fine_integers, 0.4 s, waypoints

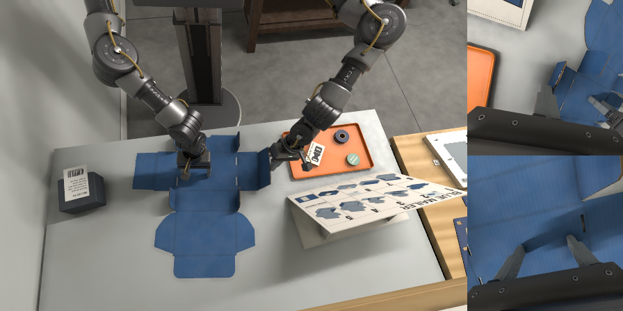R 597 9 17, 21 0 -98, -1 -100 0, 80. L 594 284 74, 26 -32 -91, 17 -91 37, 0. Base. Camera 862 101 910, -35 5 -94, 2 100 4
59654,894,1653,31232,-120,3306,7971,59377,28371,7383,27466,3112,3159,0,0,0,0

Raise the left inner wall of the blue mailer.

59641,835,914,31229,-244,3213,7973,59556,21844,12194,27991,1829,3437,3,3,0,7
